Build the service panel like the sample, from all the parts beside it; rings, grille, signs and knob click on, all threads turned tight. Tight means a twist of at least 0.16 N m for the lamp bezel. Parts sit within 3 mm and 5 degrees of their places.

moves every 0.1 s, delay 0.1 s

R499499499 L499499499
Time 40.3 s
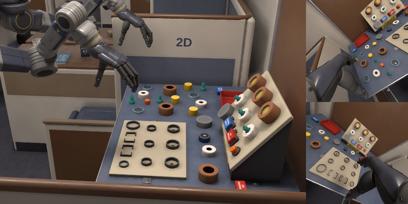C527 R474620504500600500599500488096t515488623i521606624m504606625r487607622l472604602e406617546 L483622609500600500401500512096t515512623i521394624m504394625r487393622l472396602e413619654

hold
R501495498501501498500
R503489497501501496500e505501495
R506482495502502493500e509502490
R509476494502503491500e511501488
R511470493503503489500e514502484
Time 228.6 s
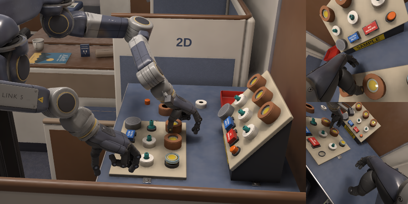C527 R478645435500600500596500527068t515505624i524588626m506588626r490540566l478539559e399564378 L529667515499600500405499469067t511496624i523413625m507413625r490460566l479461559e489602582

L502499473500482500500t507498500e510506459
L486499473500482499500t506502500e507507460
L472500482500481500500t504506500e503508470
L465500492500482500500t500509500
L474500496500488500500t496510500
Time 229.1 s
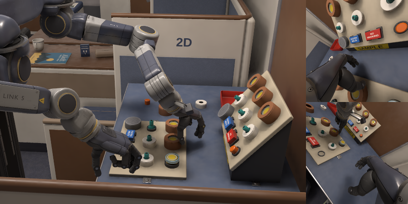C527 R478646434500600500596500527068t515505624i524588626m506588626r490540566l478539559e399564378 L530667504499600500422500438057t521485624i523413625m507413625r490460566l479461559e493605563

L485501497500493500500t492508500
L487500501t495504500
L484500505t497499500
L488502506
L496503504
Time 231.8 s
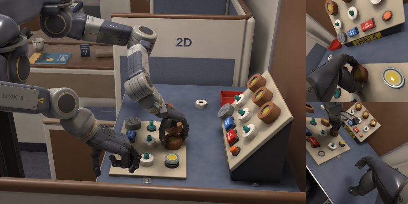C527 R478646434500600500596500527068t515505624i524588626m506588626r490540566l478539559e399564378 L518669504499600501409500459051t516486624i524421625m506421625r490460563l479461557e491605570

L500499502500538500500t500476496l500500498e493482534
L499499501500538500500r500500497l500500498
L499499501500537500500e490482530
L499499501499538500500t498478496i499511498m500510497r500499497l500499498e491476525
L499500501499537500500t496478496l500499498
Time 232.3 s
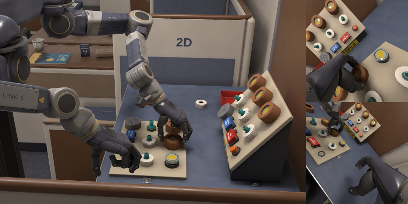C527 R478645434500600500596500528068t515505624i524588626m506588626r490540566l478539559e399564378 L518669504500600501404499527050t518487625i523421625m506422625r490460559l479460554e487596587

L499500501500530500500
L497499499499522500500t494478496m500508498r499499499l500499499
L497499498499512501500i500514499l500499499
L496499497
Lt491479496m502507499r500499499
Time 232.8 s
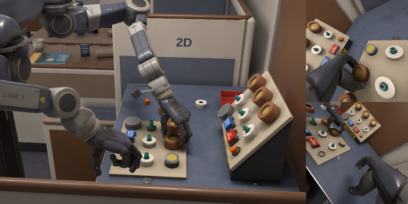C527 R478646435500600500596500528068t515505624i524588626m506588626r490540566l478539559e399564378 L519669506500600501426499567049t520485624i522419625m505424624r490459557l478458551e485586594

hold
L496499497500504500500t489479496i501514498r500498499
L495499497500511500500
L495499497500518501500t488481496i501512498m502505498e504475493
L495499496499514501500t489482497i502511499m502505499e504479492
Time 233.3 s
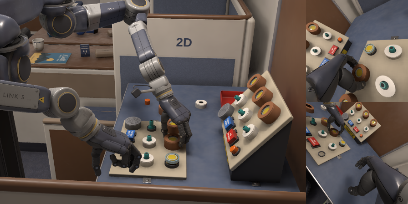C527 R478646435500600500596500528068t515505624i524588626m506588626r490540566l478539559e399564378 L519669506500600501429499571049t519485625i522419626m505424625r490457556l478458551e485584594

Lt499491498i502509499m501503499
Lt502494499i502507499m501499500
Lt502497500i501506500m501498501
Lt502498500i501504500m501498500
Lt501499500i500502500m500501500
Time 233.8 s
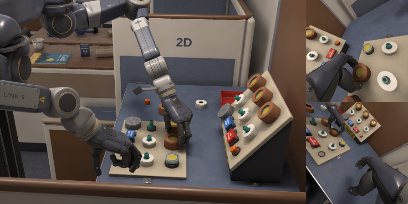C527 R478646435500600500596500528068t515505624i524588626m506588626r490540566l478539559e399564379 L520669506500600501437500578046t510483624i523419625m506424625r490457556l478458551e486579592

L493499496t500499500i499500500
Lt501501500i500498500m500500499
Lt501502500i500497500m500499499
L496499498t501503500i500496500m500498499
L497497499t504513500i500489500m500488500r500502504l500502504
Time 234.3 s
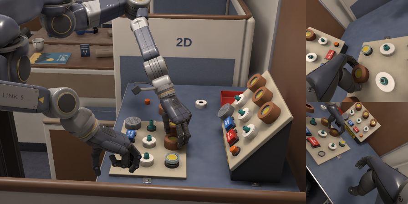C527 R478646434500600500596500527068t515505624i524588626m506588626r490540566l478539559e399564378 L519668505500600500438500579052t508486624i523416626m506420625r490457556l478458551e486579592

L499486500t506523500i500485501m501478500r500501503l500501503
L499476505500498500500t505517500i501488500m501481500r500502507l501502506
L498478523500492500500t503508500i501496499m501491500r500501504e487483516
L497487541500485500500i501500499m500501500r500500504l500500503e478491529
L496494548500482500500i501496498m500502500r500500502l500500502e473500534
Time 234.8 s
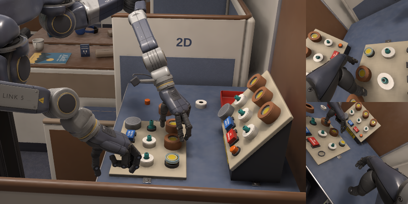C527 R478646434500600500596500527068t515505624i524588626m506588626r490540566l478539559e399564378 L518661508500600500434499576090t514506624i523403627m506399625r490459562l479460556e483573596

L496498548500482500500r500500502l500500502e472504532
L497500545500482500500e472506529
L497500542500481500500r500500502e472507526
L496500541501481500500r500501501e473506522
L496500542501482500500i500496498r500501501e472504520
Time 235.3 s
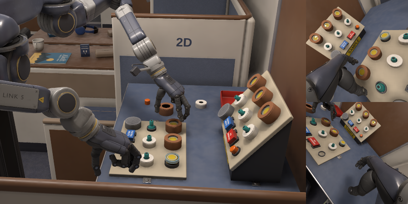C527 R478646435500600500596500527068t515505624i524588626m506588626r490540566l478539559e399564378 L517659534500600500413500548088t515505624i524403627m506401625r490459565l478461559e467575613

L497500544500482500500i500496498e471502518
L497500546500482500500i500496498e470501516
L496500547501483500500i500496498e469499515
L496501544500485500500e471496512
L497504532500490500500e480501507
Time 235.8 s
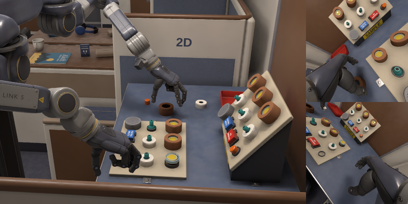C527 R478645435500600500596500528068t515505624i524588626m506588626r490540566l478539559e399564378 L515660558500600500401500516088t515505624i523404627m506401625r490460566l478461559e450576623

L498508517
L499509506
L500508501
hold
L499501500
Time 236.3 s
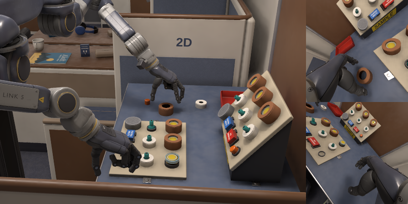C527 R478645435500600500596500527068t515505624i524588626m506588626r490540566l478539559e399564378 L515663567500600500400500507088t515505624i523404627m506401625r490460566l478461559e444578626

hold
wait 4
L499500499
hold
hold
L499499500
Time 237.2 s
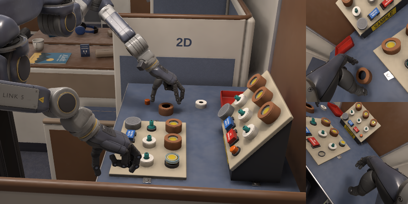C527 R478645435500600500596500527068t515505624i524588626m506588626r490540566l478539559e399564378 L515664567500600500400500507088t515505624i523404627m506401625r490460566l478461559e444579626

hold
L499503500t500492500i500501498m500509500
L499511500t500488500i500504498m500513500
L499516500t500489500m500513500
L499516500t500489500i501508499m500512500
L499512500t500489500i501512500m500505500
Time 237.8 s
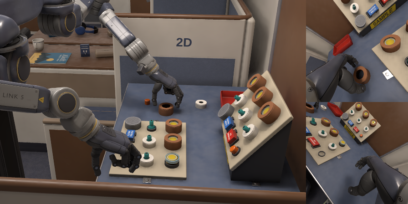C527 R478645435500600500596500527068t515505624i524588626m506588626r490540566l478539559e399564378 L515669567499600500400499507068t515494624i523408625m506414625r490460566l478461559e444583626

L499507500t500496500i500513500m500505500
L499503500t500497500i500505500m500504500
Lt500502500m500500501
Lt500493500i500502500m500502500r500500499
Lt501485498i499507499m500506498r500500497l501500498
Lt501480497i499510499m500510497
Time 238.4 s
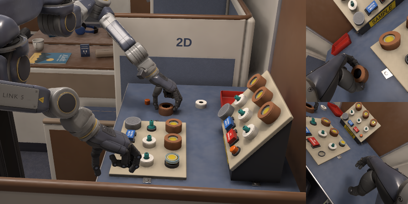C527 R478646435500600500596500527068t515505624i524588626m506588626r490540566l478539559e399564378 L514672567500600500400500507053t515487625i524419625m506419626r490460565l478461559e444587626

Lr500500497l501499497
L500495500t501480497i499512499m500512498r500500497e504491499
L499486499l500500498e504485499
L499476492500499500500r500500497l500500498e506483497
L499470482500497500500l500500498e512485495
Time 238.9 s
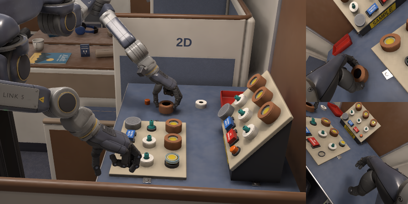C527 R478645435500600500596500528068t515505624i524588626m506588626r490540566l478539559e399564378 L515668567500600500400500507050t515486625i524421625m506421625r490460561l479460555e445584625

L500473470500494500500e525495489
L501481458500492500500t501481497i499509499m500509498r500499497l500499498e538509483
L500490451500490500500t501483497l500499498e549516474
L500497449500489500500i499508499l500499498e554520464
L500499448500488500500m500508498r500499499l500499498e554521456
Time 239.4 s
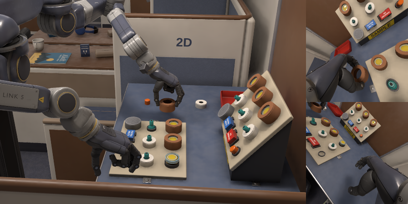C527 R478645435500600500596500527068t515505624i524588626m506588626r490540566l478539559e399564378 L515658546499600500400499493051t515486624i524421625m506421625r490459557l478459552e461583618

L500499449500488500500e550519449
L500499449500488500500i499509499m500509498r499499499e544518445
L500499449500488500500e538515440
L500500449500488500500e531514438
L500500449500488500500e524513437
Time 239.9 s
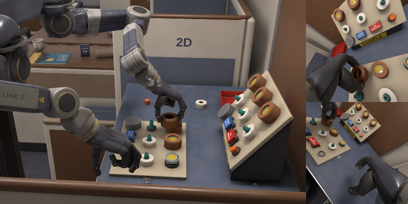C527 R478645434500600500596500528068t515505624i524588626m506588626r490540566l478539559e399564378 L516658518499600500405499470051t515486624i524421625m507421625r490458556l478458551e486593590

L500500449500489500500e517511437
L500499449500489499500e511508437
L499499451500491499500e506504442
L499499454500493500500e501503447
L500499462499496500500e498502457
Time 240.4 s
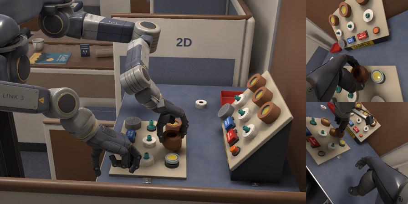C527 R478646434500600500596500527068t515505624i524588626m506588626r490540566l478539559e399564378 L516658490499600501413500451051t515486624i524421625m507421625r490458556l478458551e495598557

L500500474e498499472
L499501486
L499504495
L500504500
L499502501
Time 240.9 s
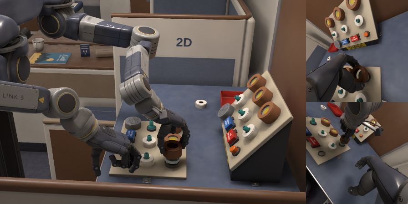C527 R478646434500600500596500528068t515505624i524588626m506588626r490540566l478539559e399564378 L516659479499600500414499449051t515486624i524421625m507421625r490458556l478458551e494599543

hold
L499499501500499500500
hold
hold
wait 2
L499500503
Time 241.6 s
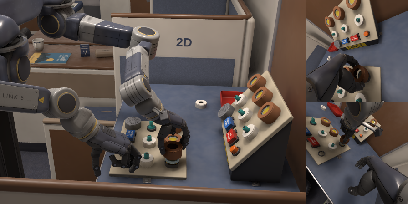C527 R478646434500600500596500527068t515505624i524588626m506588626r490540566l478539559e399564378 L517660479499600500414499449051t515486624i524421625m507421625r490458556l478458551e494599543

hold
hold
hold
L499501501
L499504501
L499509501
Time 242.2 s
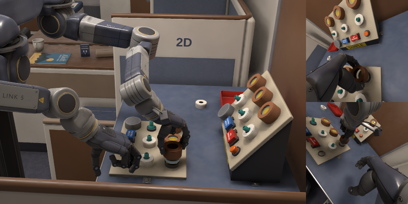C527 R478646434500600500596500527068t515505624i524588626m506588626r490540566l478539559e399564378 L516660480499600500414499449051t515486624i524421625m507421625r490458556l478458551e494600543

L499513500
L499514500
L499512501500503500500
L499506501500516500500e502498513
L499501501500530499500e505491526
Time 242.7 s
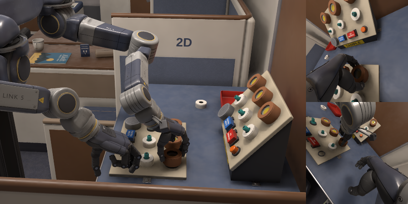C527 R478646434500600500596500527068t515505624i524588626m506588626r490540566l478539559e399564378 L516667479499600500413499450051t515486624i524421625m507421625r490458556l478458551e493603543

L499500501499541500500
L499500501500548500500e503488544
L499500501500550500500t501481497r500499500e501483545
L499499501500547500500
L499499501499529500500
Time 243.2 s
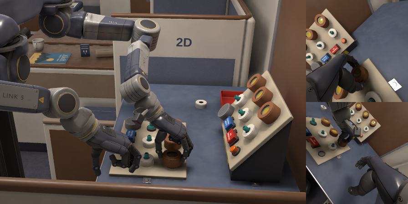C527 R478646434500600500596500528068t515505624i524588626m506588626r490540566l478539559e399564378 L516667479500600501403500524051t515486624i524421625m506421625r490458556l478458551e495597562

L499499501499510500500
hold
L499499501500500500500
hold
Lt500486498i499507499m500506499
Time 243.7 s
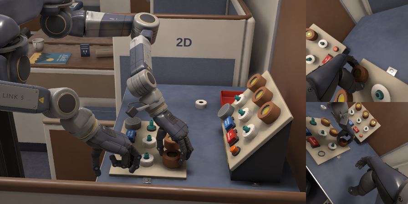C527 R478646434500600500596500527068t515505624i524588626m506588626r490540566l478539559e399564378 L516667479500600500413500549052t515487624i524420625m507420625r490457556l478458551e494595569

Lt500495500i500502500m500502500
Lt500501500i500499500m500499500
L499498501t500502500i500498500m500498500
L499498501500499500500t500503500i500497500m500497500
L502496500500492500500t500504500i500496500m500496500
L507495501500485500500t500505500i500495500m500495500r500500503l500502504e502500489
L520497511500482500500r500501504l500501503e501499495
L532499519500482500500r501503505l501502506e500499501
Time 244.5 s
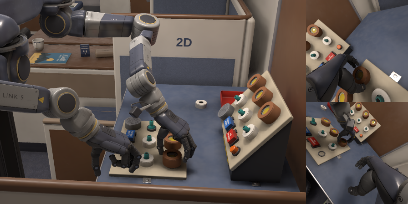C527 R478645434500600500596500528068t515505624i524588626m506588626r490540566l478539559e399564378 L519666480500600500406499535065t516495624i524415625m507415625r490457558l478459552e494595567

L537499510500482500500r500502506l501500503e501502491
L534499491500482499500t501492501l500500503e503503472
L515500472500488500500t505491501r500499503l500500502e503503461
L493500463499495500500t509493501r500500502e501503462
L472500472499498500500t513500501r500500502
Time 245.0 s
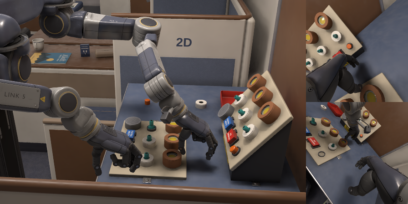C527 R479646435500600500596500528068t515505624i524588626m506588626r490540566l478539559e399564378 L534666478499600501400499508057t507485624i524413625m507413625r490459564l478460558e495596558

L460501491t510508500l500500501
L464502515t504513500
L479501534t498513500e500499528
L503501539t494510500l501501501e499496533
L523502532t492503500e498497527
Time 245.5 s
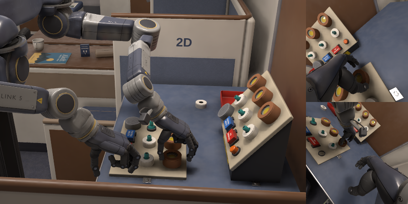C527 R478645434500600500596500527068t515505624i524588626m506588626r490540566l478539559e399564378 L519666480499600500400499507069t524497624i524413625m507413625r490460566l478460559e495597557

L535501511t491496500e500496506
L537501489t495492500
L520500469t502491501
L498500461t507493501
L475501468t512498501e500502472
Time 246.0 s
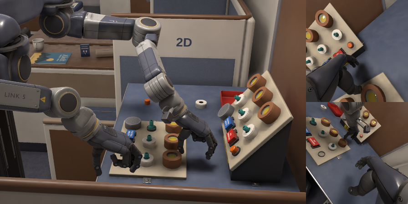C527 R479646435499600500596500528068t515505624i524588626m506588626r490540566l478539559e399564378 L534666479499600501400499507060t504488623i524413625m507413625r490460566l479461559e495596558

L460502485t512507501e500500487
Re501505499 L461502510t506514501
L472503529t499516501
L485502525t495511500
L493502512t493506500
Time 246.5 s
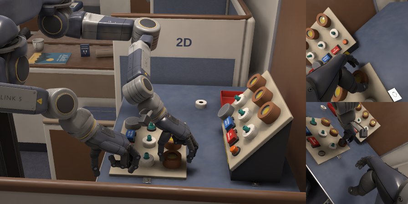C527 R478645434500600500596500527068t515505624i524588626m506588626r490540566l478539559e398565378 L518666478499600500400499507067t522495625i524413625m507413625r490460566l479461559e495596556

L496501502t495501500
Lt497497500
Lt498495500
hold
L500499503500499500500
